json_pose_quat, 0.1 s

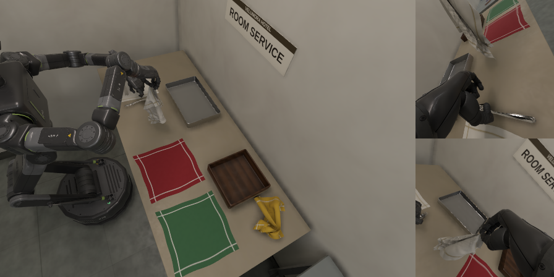R 561 -107 1164, 8 1 -100, 96 26 8, 0, tips 14 48 121, 21 57 126, 3 56 125, -13 51 122, -28 53 110. L 514 132 901, 0 0 -100, -49 87 0, 20, tips 16 -23 106, 17 -72 108, 7 -43 74, -10 -40 66, -22 -39 60. Base. Camera 403 -901 1875, 31 47 -82, 89 -45 8
{"right": {"position": [0.561, -0.107, 1.164], "rotation": [0.027, 0.606, 0.794, 0.030], "gripper": 0.000, "thumb": [0.014, 0.048, 0.121], "index": [0.021, 0.057, 0.126], "middle": [0.003, 0.056, 0.125], "ring": [-0.013, 0.051, 0.122], "little": [-0.028, 0.053, 0.110]}, "left": {"position": [0.514, 0.132, 0.901], "rotation": [0.001, -0.254, 0.967, 0.000], "gripper": 0.020, "thumb": [0.016, -0.023, 0.106], "index": [0.017, -0.072, 0.108], "middle": [0.007, -0.043, 0.074], "ring": [-0.010, -0.040, 0.066], "little": [-0.022, -0.039, 0.060]}, "base": [0.000, 0.000, 0.000]}

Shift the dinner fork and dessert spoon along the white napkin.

{"right": {"position": [0.529, -0.091, 1.167], "rotation": [0.033, 0.627, 0.778, 0.038], "thumb": [0.019, 0.070, 0.110], "index": [0.020, 0.040, 0.118], "middle": [0.004, 0.047, 0.121]}, "left": {"position": [0.514, 0.131, 0.901], "thumb": [0.016, -0.022, 0.106], "little": [-0.021, -0.039, 0.060]}}
